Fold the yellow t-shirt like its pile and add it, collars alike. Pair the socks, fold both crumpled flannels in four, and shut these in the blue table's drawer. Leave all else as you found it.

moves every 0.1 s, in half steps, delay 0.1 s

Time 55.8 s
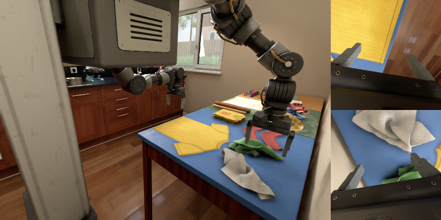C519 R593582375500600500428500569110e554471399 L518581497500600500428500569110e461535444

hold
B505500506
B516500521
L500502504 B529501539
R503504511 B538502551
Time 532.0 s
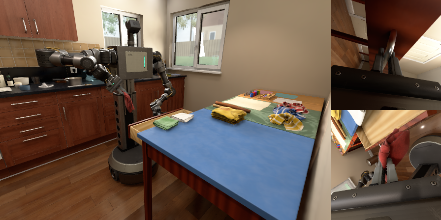C519 R433566514563571531436571469007e327508489 L491630559525510404506401492012e513592660

L489498510e494502513
L489498510e495502511
L489498510e497500510
L489498510
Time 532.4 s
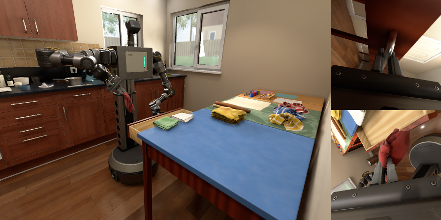C519 R433566514563571531436570469007e327508489 L490630561525510404506401492012e511593662

L489498510
L488498512
L488498512
L488498512
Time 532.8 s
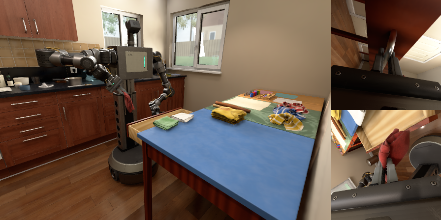C519 R433566514563571531436570469007e327507489 L488630562525510404506401492012e510593663

L489498510e493502515
L489498510e492502516
L488498512e492502516
L488498512e493502512
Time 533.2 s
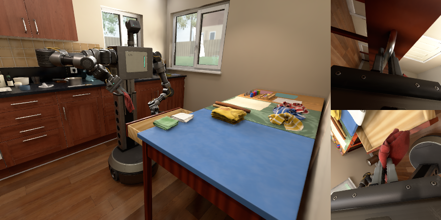C519 R433566514563571531436570469007e327508489 L486630564525510404506401492012e508594666

L489498510e493500512
L489498510e493500512
L488498512
L488498512
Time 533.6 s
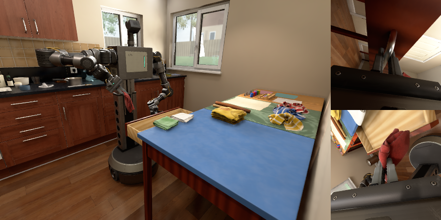C519 R433566514563571531436570469007e327507489 L484630566525510404506401492012e507594668

L489498510
L489498510
L488498512
L488498512
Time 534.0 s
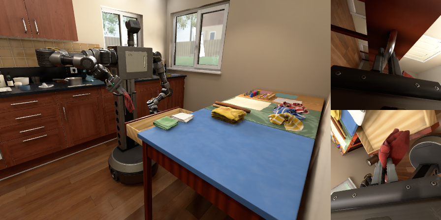C519 R433566514563571531436570469007e327507489 L483630568525510404506401492012e506594669

L488498512
L490498508
hold
hold
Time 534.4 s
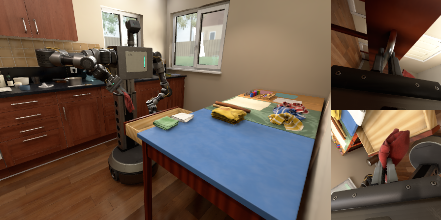C519 R433566514563571531436570469007e327507489 L481630569525510404506401492012e505594670

hold
R514502504500498500500
R533504508500496500500
R556506513501494498500
R570508516501492498500
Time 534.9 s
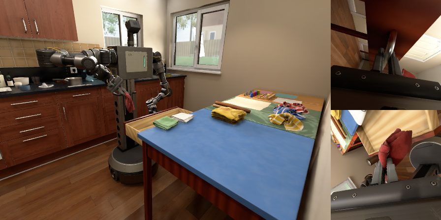C519 R437567515563571532437571468007e334508485 L481630570525510404507401492012e505594670

R576508521502492497500
R575510522502492497500
R573510523502492497500
R571510526499492497500
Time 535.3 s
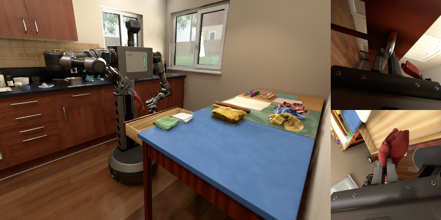C519 R452569519562569537441573465007e350512478 L481630570525510404507401492012e505594670

R568510530499492497500e583512478
R566510533502492497500e585512484
R564510537502492497500
R562512540501494498500
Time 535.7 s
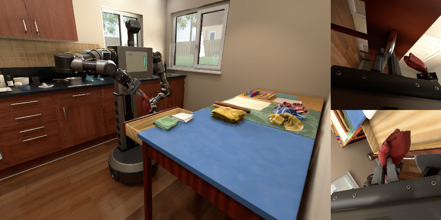C519 R466571524561567541444574463007e367515474 L481630570525510404507401492012e505595670

R560512543501494498500
R561510546501494498500
R563510547499494497500
R563512547501494498500
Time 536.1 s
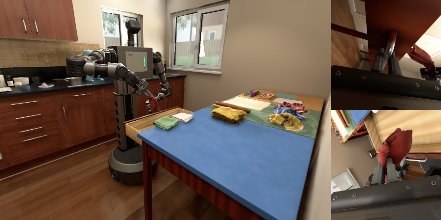C519 R478573533560566545447575461007e383519474 L481630570525510404507401492012e505595670

R562512549502494497500e583514510
R561512551e579516513
R561512551499496497500e578520517
R561514551501494498500e578522522
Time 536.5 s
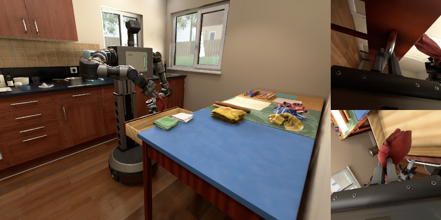C519 R491576543560564548449576460007e399523476 L481630570525510404507401492012e505595670

R561514551501494498500e575516522
R559516552501494498500
R556516550501494498500
R553518551502494497500
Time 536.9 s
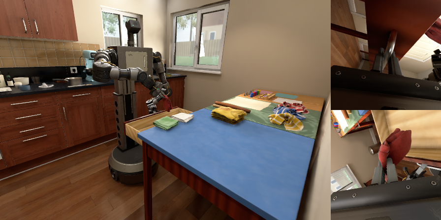C519 R503579553558563551451577459007e414527482 L481630570525510404507401492012e505595670

R552518550500494496500
R550522549
R549524546501496498500
R547530545501496498500
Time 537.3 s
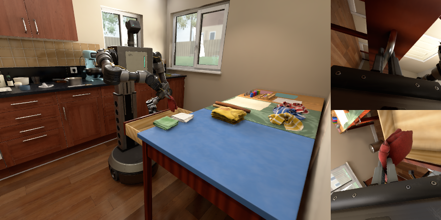C519 R513583562558562553454578458007e425532488 L481630570525510404507401492012e505595670

R544536543502496497500
R544540543502496497500
R541548544501496498500e541530544
R541550541501496498500e540530545
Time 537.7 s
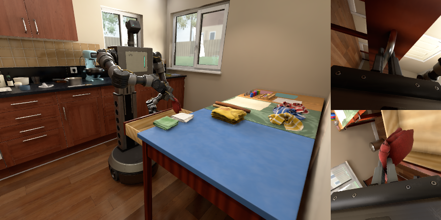C519 R523591571557560556457580458007e434538497 L481630570525510404507401492012e505595670

R534550537499496497500e532530543
R528544531e524528538
R519534523501498498500e519522530
R514524515
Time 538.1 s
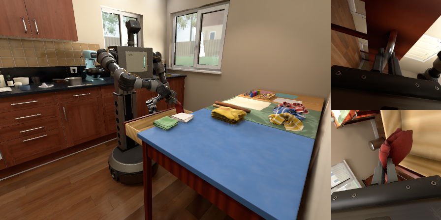C519 R529600578556559558458580457007e440544505 L481630570525510404507401492012e505594670

R506512509
hold
hold
hold
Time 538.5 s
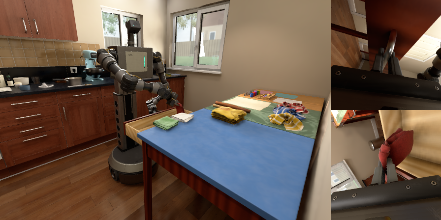C519 R531602579556559559459581458007e441545506 L481630570525510404507401492012e505595670

hold
hold
R500500500499498497500
hold
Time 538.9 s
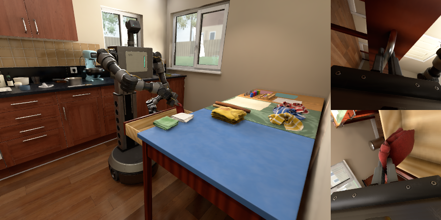C519 R531602579556559559459581458007e441545506 L481630570525510404507401492012e505595670

hold
hold
hold
hold
R497508498499500502500
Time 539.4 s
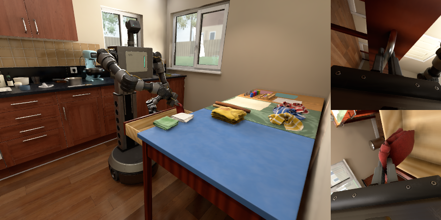C519 R531603579556558559460581458007e441545506 L481630570525510404507401492012e505595670

R495518497
R492530493496500502500
R489536491495500501500
R486540489493500503500
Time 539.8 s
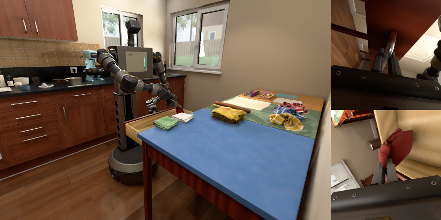C519 R530608578555560558459580456007e440547507 L481630570525510404507401492012e505595670

R485540486495500504500
R484538483495498504500
R483536482492498505500
R479536480491500506500
